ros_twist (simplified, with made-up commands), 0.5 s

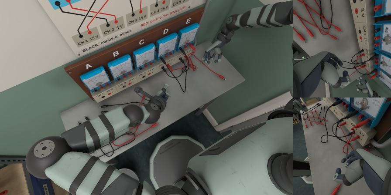R 432 -318 93, -75 25 -61, 63 56 -54, 12, tips 15 22 90, 15 57 92, 5 36 63, -9 34 56. L 410 -14 166, 48 -88 -6, -2 -8 100, 11, tips 14 -23 90, 15 -56 91, 5 -36 63, -9 -34 55. Base. Camera 195 201 762, 33 -18 -93, -49 -87 -1

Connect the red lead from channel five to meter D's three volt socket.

right_twist: {linear: {x: -0.020, y: -0.032, z: -0.030}, angular: {x: 0.29, y: -0.20, z: 0.94}}
right_gripper: {position: 0.012}
right_thumb: {thumb_x: 0.000, thumb_y: 0.000, thumb_z: 0.000}
right_index: {index_x: 0.000, index_y: 0.000, index_z: 0.000}
right_middle: {middle_x: 0.000, middle_y: 0.000, middle_z: 0.000}
right_ring: {ring_x: 0.000, ring_y: 0.000, ring_z: 0.000}
left_twist: {linear: {x: 0.000, y: 0.000, z: 0.000}, angular: {x: 0.00, y: 0.00, z: 0.00}}
left_gripper: {position: 0.011}
left_thumb: {thumb_x: 0.000, thumb_y: 0.000, thumb_z: 0.000}
left_index: {index_x: 0.000, index_y: 0.000, index_z: 0.000}
left_middle: {middle_x: 0.000, middle_y: 0.000, middle_z: 0.000}
left_ring: {ring_x: 0.000, ring_y: 0.000, ring_z: 0.000}
cmd_vel: {linear: {x: 0.000, y: 0.000}, angular: {z: 0.000}}
